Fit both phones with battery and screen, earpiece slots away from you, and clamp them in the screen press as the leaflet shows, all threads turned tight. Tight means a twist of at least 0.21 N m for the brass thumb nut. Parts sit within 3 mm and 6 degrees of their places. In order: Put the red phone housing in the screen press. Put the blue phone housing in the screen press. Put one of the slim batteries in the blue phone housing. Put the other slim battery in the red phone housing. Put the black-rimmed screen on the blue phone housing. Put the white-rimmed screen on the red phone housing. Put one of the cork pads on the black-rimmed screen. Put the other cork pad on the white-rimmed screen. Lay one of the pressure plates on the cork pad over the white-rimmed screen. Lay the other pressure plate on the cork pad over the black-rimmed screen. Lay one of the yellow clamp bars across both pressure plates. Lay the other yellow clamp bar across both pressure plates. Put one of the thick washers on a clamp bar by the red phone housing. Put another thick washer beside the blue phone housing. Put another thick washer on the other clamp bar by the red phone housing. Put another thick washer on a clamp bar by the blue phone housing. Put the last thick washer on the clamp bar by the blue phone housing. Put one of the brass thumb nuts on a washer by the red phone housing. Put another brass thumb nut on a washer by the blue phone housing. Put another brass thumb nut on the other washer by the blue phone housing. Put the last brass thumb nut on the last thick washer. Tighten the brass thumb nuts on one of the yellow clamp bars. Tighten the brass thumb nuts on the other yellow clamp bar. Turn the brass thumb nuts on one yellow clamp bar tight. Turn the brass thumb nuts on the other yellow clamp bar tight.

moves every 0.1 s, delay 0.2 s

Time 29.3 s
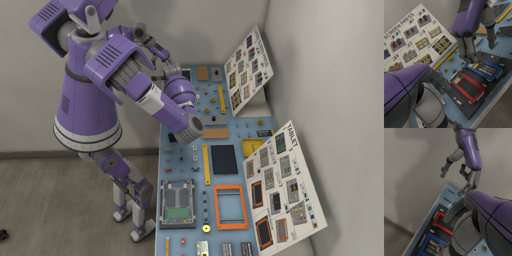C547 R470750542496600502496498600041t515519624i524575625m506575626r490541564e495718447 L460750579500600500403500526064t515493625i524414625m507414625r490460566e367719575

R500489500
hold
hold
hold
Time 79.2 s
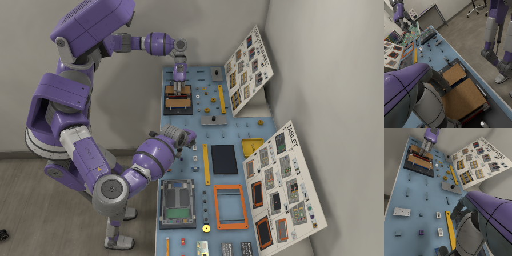C547 R489750447499600501548500588036t515511612i515582614m506543574r490540566e440695362 L479770564499600498500502600054t515489624i524421625m506421625r490457556e412715586

L500506499t500497500i500501500m500502500
L500503500t500501500i500499500m500499500
Lt500501500i500499500
Lt500502500i500498500m500498500
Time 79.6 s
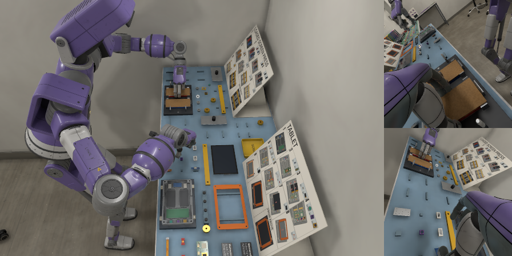C547 R489750447499600501548500588036t515511612i515582614m506543574r490540566e440695362 L479773563500600498499502600055t515490624i524420625m506421625r490457556e411716586

Lt500502500i500498500m500497500
Lt500504500i500496500m500496500
Lt500504500i500497500
Lt500504500
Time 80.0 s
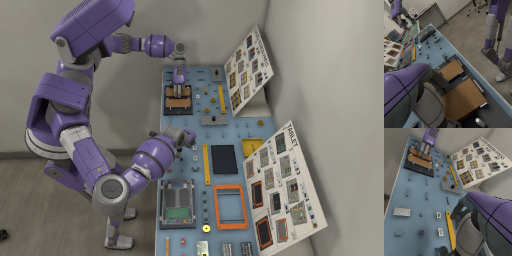C547 R489750447499600501548500588036t515511612i515582614m506543574r490540566e440695362 L479774564500600498499502600060t515492624i524417625m506417625r490457556e411716586

Lt500503500
hold
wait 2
L500484500t500494500i500506500m500505500r500502510
L503469500500498499500t500488500i500512500m500511500
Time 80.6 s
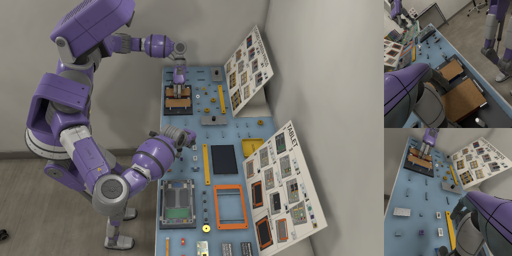C547 R489750447499600501548500588036t515511612i515582614m506543574r490540566e440695362 L479774564500600498499502600066t515496624i524415625m506415625r490457556e411716586

L517468501500487499500t500488500i500512500m500512500
L531480501500475500500t500488500i500511500m500512500
L539491501500468501500t500490500i500505500m500505500
L541497502500467500500t500494500i500501500m500501500
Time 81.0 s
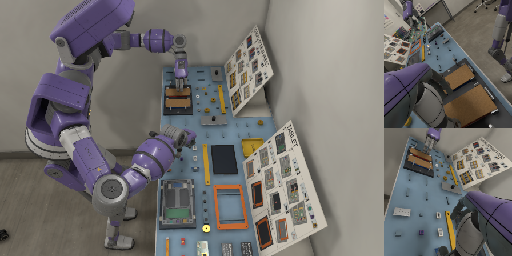C547 R489750447499600501548500588036t515511612i515582614m506543574r490540566e440695362 L486763564501600499482501598040t515484624i524428625m506428625r490459566e412713587

L540499504500466499500i499503500m500503500r500500499
L539499507500466499500i500502500m500502500r500501500
L536500513500466500500t500499500i500501500m500501500
L532501519500467500500t501493499i500502499m500502499r500500499
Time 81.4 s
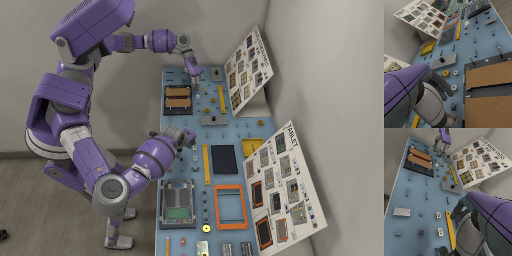C547 R489750447499600501548500588036t515511612i515582614m506543574r490540566e440695362 L502762566500600499439501579030t515478624i524432625m506432625r490460566e416715585

L528501526501466499500t500498500i500499500m500500501r500499500
L525501531501466499500t500498500i500501500m500501500
L523500534501467500500i500499500m500499500r500500501
L523500536501466500500
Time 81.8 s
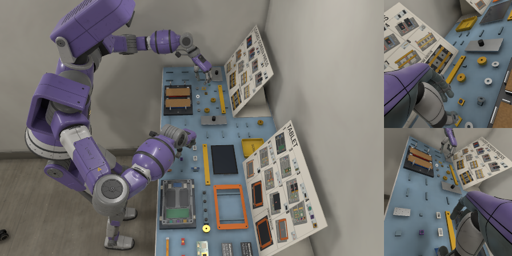C547 R489750447499600501548500588036t515511612i515582614m506543574r490540566e440695362 L514762575501600499410501543027t515474624i524432625m506432626r490459566e419716583

L522501535501466500500i500499500
L522501535501466500500
L522500535501466500500
L522500534501467500500
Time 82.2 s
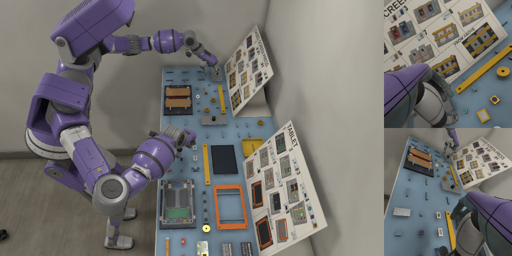C547 R489750447499600501548500588036t515511612i515582614m506543574r490540566e440695362 L523762589500600499400500497027t515474624i524432625m506432625r490460566e425716580

L520501531501470500500
L516503526501476500500
L511507519501482500500
L508509512502488500500
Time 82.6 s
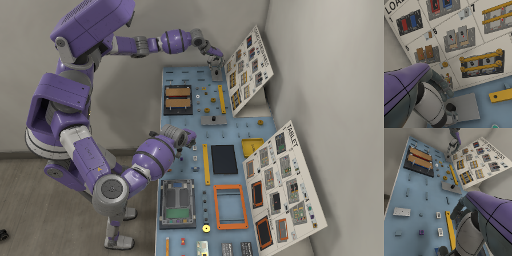C547 R489750447499600500548500588036t515511612i515582614m506543574r490540566e440695362 L531762602500600499410500457027t515474624i524432625m506432625r490460566e436715575

L504507506502494500500
L501503502501498500500
L500501500
hold
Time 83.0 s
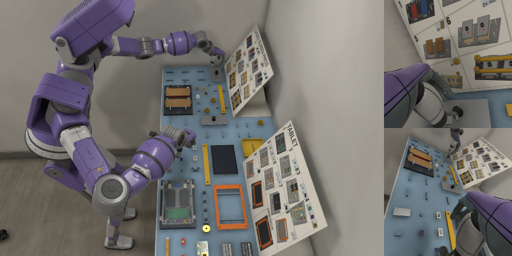C547 R489750447499600501548500588036t515511612i515582614m506543574r490540566e440695362 L533765605500600500415500447027t515474624i524432625m506432625r490460566e440714572

L500502500
L499510500
L499518499
L499520499
L500516500
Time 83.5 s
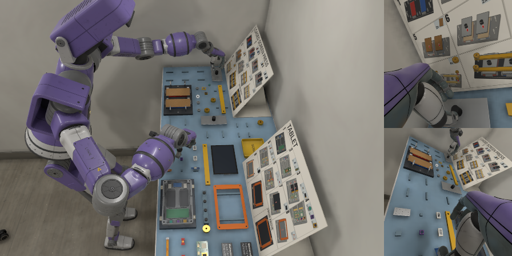C547 R489750447499600501548500588036t515511612i515582614m506543574r490540566e440695362 L533769605500600500415500447027t515474624i524432625m506432625r490460566e440715571

L499510500
Lt500497500i500502500m500502500
Lt500495500i500504500m500504500
L500500501m500504500
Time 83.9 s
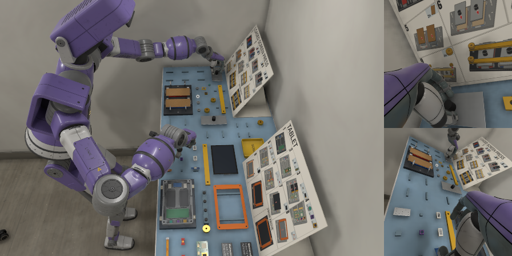C547 R489750447499600501548500588036t515511612i515582614m506543574r490540566e440695362 L532773605500600500415500447026t515474624i524432625m506432625r490460566e440716570

Lt500496500i500504500m500504500
L501501500t500496500i500504500m500504500
Lt500496500i500504500m500504500
Lt500501500i500504500m500504500
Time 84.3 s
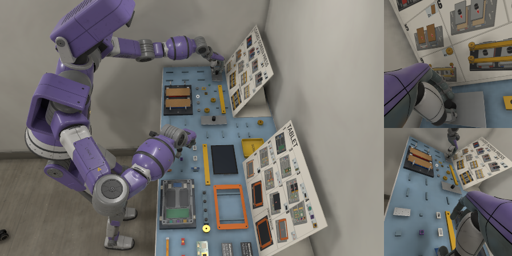C547 R489750447499600501548500588036t515511612i515582614m506543574r490540566e440695362 L532773605500600500415500447016t515469624i524437625m506438625r490460566e441716570

Li500504500m500505500
L500500500i500504500m500499500
Li500504500
Li500505500
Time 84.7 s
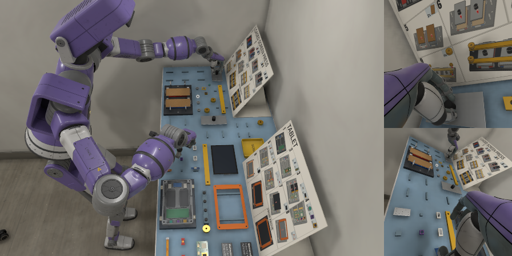C547 R489750447499600501548500588036t515511612i515582614m506543574r490540566e440695362 L533773605500600500415500447014t515470625i524442625m506440626r490460566e441716570

Lt500496499i499501499m500503499
Lt501492498i499502499m500506499r500500498
Lm500505499r500500497
L500498500t501492498i499503499
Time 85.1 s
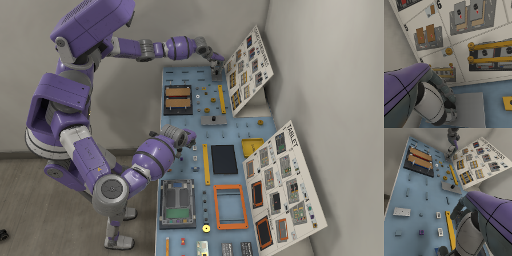C547 R489750447499600501548500588036t515511612i515582614m506543574r490540566e440695362 L533773605500600500415500447012t515469624i524444625m506440625r490460566e441716570

L500490500t501491498m500505498r500500497
L499480499500501500500i499504498r500500497
L491476487500510500500
L481480472500520500500t500490497m499506497r500499497
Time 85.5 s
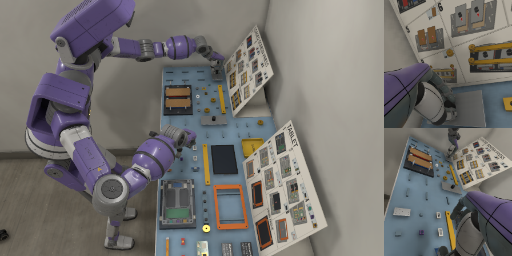C547 R489750447499600501548500588036t515511612i515582614m506543574r490540566e440695362 L533769605500600500415500448010t516468624i523444625m507440626r490460562e440716571

L473488459500529501500t500489497
L471495455499532501500t500488496i499505499m499507497r500499497e462501521
L471499453499533501500t500487496r500499497
L470500453499533501500i499505498
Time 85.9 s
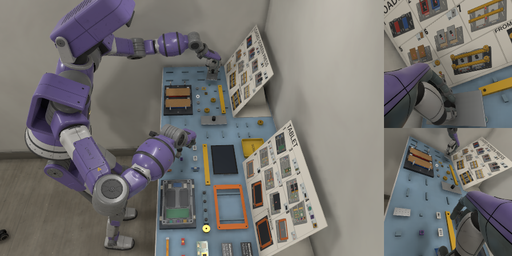C547 R489750447499600501548500588036t515511612i515582614m506543574r490540566e440695362 L523764591500600501402500480010t515467624i523444625m506441625r490459558e426718579

L469500455499533500500m500508496r500499498
L467500458498534500500r500499499
L464500465498534501500
L461500472499533501500
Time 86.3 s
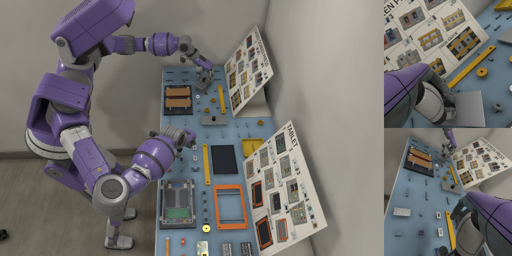C547 R489750447499600501548500588036t515511612i515582614m506543574r490540566e440695362 L511764573500600501403500526009t515467624i523445624m506441625r490457556e414716585

L456499482499532501500
L452499489499532501500
L454499495499529501500
L461501498499524500500
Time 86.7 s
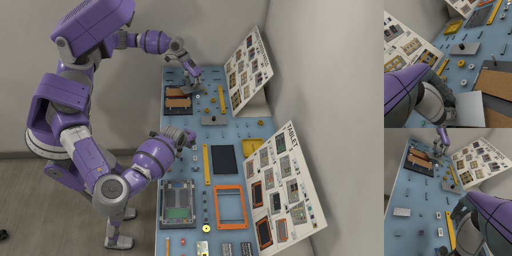C547 R489750447499600501548500588036t515511612i515582614m506543574r490540566e440695362 L493764564500600501425499566009t515467624i523445624m506441625r490457555e404710591

L470503499499519501500
L479505500499513501500i499503499
L489504500499507501500
hold
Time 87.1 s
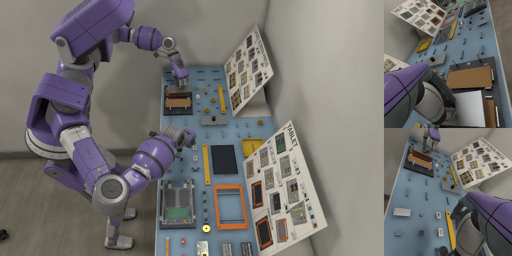C547 R489750447499600501548500588036t515511612i515582614m506543574r490540566e440695362 L480765563500600500446500584009t515467624i523445624m506441625r490457555e398705593

hold
hold
L499502501500502497500
L498505502499504495500
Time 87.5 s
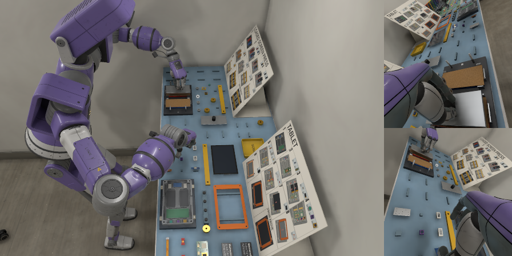C547 R489750447499600501548500588036t515511612i515582614m506543574r490540566e440695362 L479765563499600500448500585009t515467624i523445625m506440625r490457555e398705593

L498509501
L499510500500501498500t500491497i500503499m500506497
L500507499t500497499i500501500m500502499
Lt500501500i500499500m500499500
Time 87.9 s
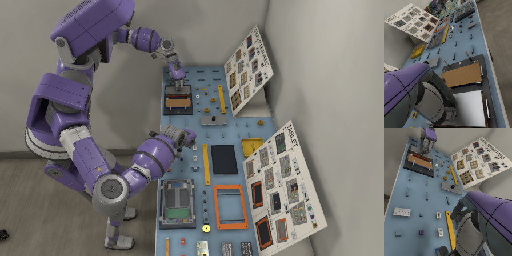C547 R489750447499600501548500588036t515511612i515582614m506543574r490540566e440695362 L479768564504600499451503587010t515467624i523445625m506440625r490457555e396707592

Lt500501500i500498500m500499500
Lt500502500i500498500m500498500
Lt500502500i500497500m500498500
Lt500505500i500493500m500495500r500501502
Lt500503500i500493500m500496500r500501505
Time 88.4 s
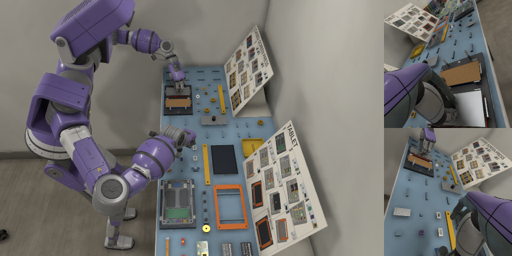C547 R489750447499600501548500588036t515511612i515582614m506543574r490540566e440695362 L479769563504600499451503587015t515470624i523442625m506438625r490457555e396707592

Lr500503506
Li500497500r500502507
Lr500501505
Lr500500504
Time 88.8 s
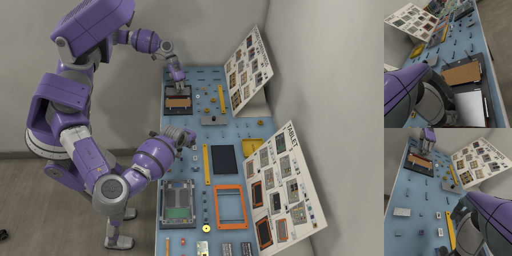C547 R489750447499600501548500588036t515511612i515582614m506543574r490540566e440695362 L479769563504600499451503587023t515473624i524435625m506434625r490460562e396707592

hold
hold
L500484500t500501500i500498501m500498500
L502470498500498500500
L513470486500487501500
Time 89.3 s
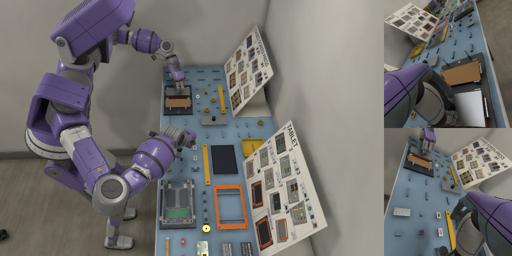C547 R489750447499600501548500588036t515511612i515582614m506543574r490540566e440695362 L479769563504600499451503587024t515473624i524434625m506434625r490460566e396706593

L525482473500475501500
L531493466499469501500
L533497464499467500500
L534500464499466500500e524540478
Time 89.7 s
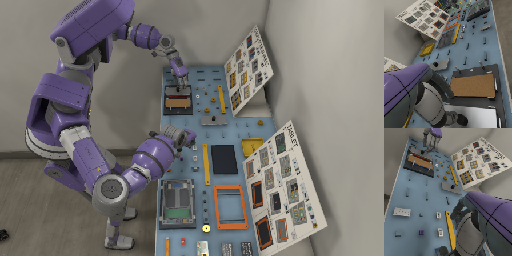C547 R489750447499600501548500588036t515511612i515582614m506543574r490540566e440695362 L485759557503600500433502574027t515474624i524432626m506432625r490460566e400704594

L534500464500466500500
L534500463500465500500
L534498464500466500500
L534499464500466500500
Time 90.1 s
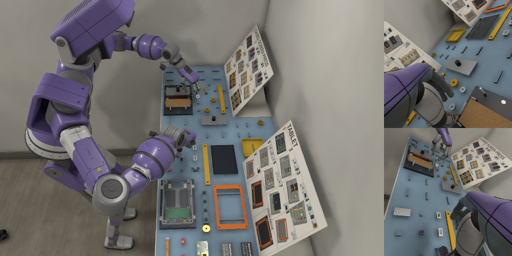C547 R489750447499600500548500588036t515511612i515582614m506543574r490540566e440695362 L498759542501600500406501535027t515474624i524432626m506432625r490460566e411721582

L534500463500466500500
L533500464500466500500
L532500465500467500500
L529504468500471500500
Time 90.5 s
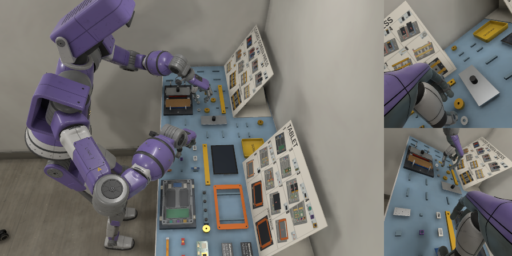C547 R489750447499600500548500588036t515511612i515582614m506543574r490540566e440695362 L512759528500600500401500488027t515474624i524432626m506432625r490460566e429733561

L524509473501476501500
L516515481501484501500
L507518490501492500500
L502514496
